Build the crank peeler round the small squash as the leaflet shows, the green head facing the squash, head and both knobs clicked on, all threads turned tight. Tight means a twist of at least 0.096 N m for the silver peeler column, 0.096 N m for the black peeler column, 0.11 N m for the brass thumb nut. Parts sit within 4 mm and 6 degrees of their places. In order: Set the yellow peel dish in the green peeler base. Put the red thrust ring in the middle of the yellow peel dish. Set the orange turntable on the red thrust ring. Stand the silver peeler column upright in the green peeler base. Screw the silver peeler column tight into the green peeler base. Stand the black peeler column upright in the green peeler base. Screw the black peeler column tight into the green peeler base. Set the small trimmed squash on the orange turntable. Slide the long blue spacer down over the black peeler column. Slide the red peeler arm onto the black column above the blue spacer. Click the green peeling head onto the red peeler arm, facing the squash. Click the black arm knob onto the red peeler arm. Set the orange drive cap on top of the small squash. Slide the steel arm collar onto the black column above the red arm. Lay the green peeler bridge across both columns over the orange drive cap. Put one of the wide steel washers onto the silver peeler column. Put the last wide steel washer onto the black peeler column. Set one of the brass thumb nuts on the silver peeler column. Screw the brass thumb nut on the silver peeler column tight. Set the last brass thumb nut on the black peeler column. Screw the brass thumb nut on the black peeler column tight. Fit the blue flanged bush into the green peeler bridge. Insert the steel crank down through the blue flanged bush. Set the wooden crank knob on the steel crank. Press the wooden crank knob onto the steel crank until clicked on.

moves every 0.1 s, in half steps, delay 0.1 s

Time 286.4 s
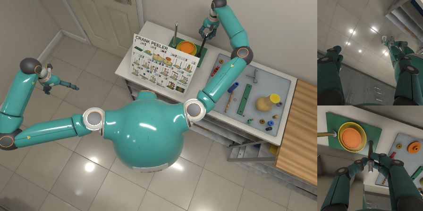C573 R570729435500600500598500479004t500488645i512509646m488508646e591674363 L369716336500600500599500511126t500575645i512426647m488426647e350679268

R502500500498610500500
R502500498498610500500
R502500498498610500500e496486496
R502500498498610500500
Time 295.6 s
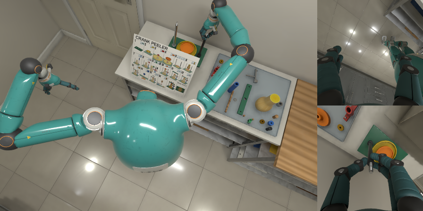C573 R571730435500600501401500484004t500487645i512508646m488508646e589669362 L369716336500600500599500511126t500575645i512426647m488426647e350679268

R498500500500610500500
R498500500500602500500
R498500500500564502500
hold
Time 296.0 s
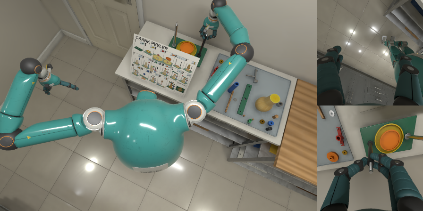C573 R571730435501600500420501560004t500487645i512508646m488508646e588667362 L369716336500600500599500511126t500575645i512426647m488426647e350679268

R498500500500504500500
hold
hold
Rt500511495i500493497m500494497
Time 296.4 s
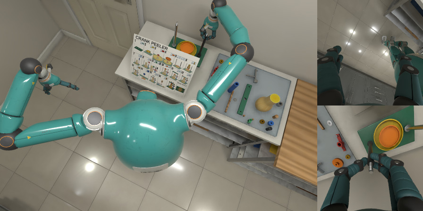C573 R571730435501600500427500568004t500487645i512508646m488508646e588667362 L369716336500600500599500511126t500575645i512426647m488426647e350679268

Rt500504498i500497499m500498499
R498500502500500500500t500499500i500501500m500501500
R498500502500494500500t500498500i500502500m500502500
R498500500500456500500t500497500i500504500m500504500
R500500500500414500500t500497500i500505500m500505500
R502500500500394500500t500494499i500509500m500510500e504506500
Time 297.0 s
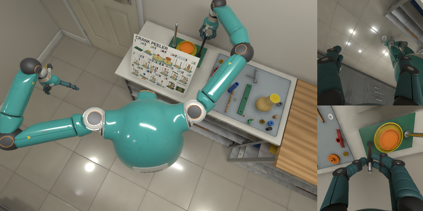C573 R570730435500600500414500550011t500483646i512511646m488511646e588667362 L369716336500600500599500511126t500575645i512426647m488426647e350679268

R502500500502390500500t500493500
R500500500502390500500t500497500m500506501
R500500500500392500500
R500500500500390500500t500502500
